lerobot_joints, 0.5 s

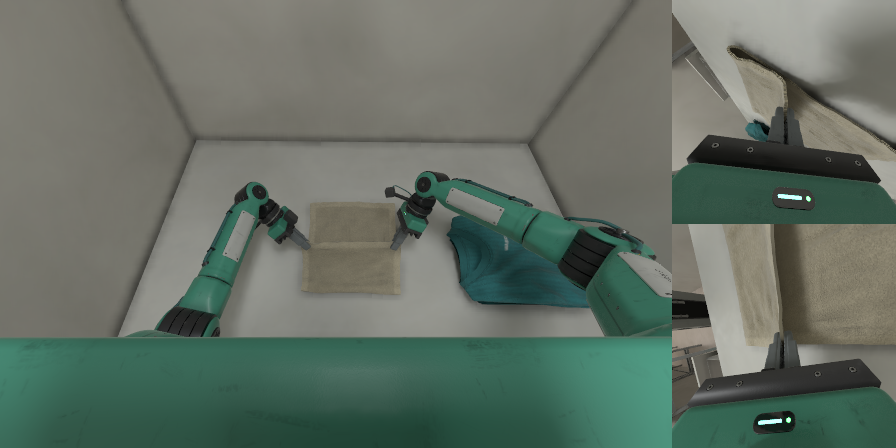R joints 48 33 -75 70 93 -77 -57, 537 -175 880, -39 38 -84, 91 0 -42, 3. L joints 22 5 -13 67 55 -100 111, 539 89 877, -32 -66 -68, 91 -1 -42, 3. Torso joints 860. Base. Head 0 57. Camera 126 -1 1638, 54 0 -84, 0 -100 0
{"right_j1.pos": 48.2, "right_j2.pos": 33.0, "right_j3.pos": -75.3, "right_j4.pos": 70.1, "right_j5.pos": 93.3, "right_j6.pos": -77.2, "right_j7.pos": -56.6, "right_grip.pos": 3, "left_j1.pos": 22.0, "left_j2.pos": 5.4, "left_j3.pos": -12.6, "left_j4.pos": 66.7, "left_j5.pos": 55.5, "left_j6.pos": -99.8, "left_j7.pos": 111.4, "left_grip.pos": 3, "t1.pos": 860.5, "forward.pos": 0.0, "left.pos": 0.0, "turn_left.pos": 0.0, "pan.pos": -0.1, "tilt.pos": 57.2}

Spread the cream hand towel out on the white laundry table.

{"right_j1.pos": 48.7, "right_j2.pos": 27.0, "right_j3.pos": -75.3, "right_j4.pos": 57.3, "right_j5.pos": 95.6, "right_j6.pos": -81.7, "right_j7.pos": -61.8, "right_grip.pos": 0, "left_j1.pos": 27.0, "left_j2.pos": 4.1, "left_j3.pos": -13.0, "left_j4.pos": 54.2, "left_j5.pos": 55.5, "left_j6.pos": -99.3, "left_j7.pos": 109.3, "left_grip.pos": 0, "t1.pos": 860.5, "forward.pos": -0.2, "left.pos": 0.0, "turn_left.pos": 0.0, "pan.pos": -0.1, "tilt.pos": 57.0}
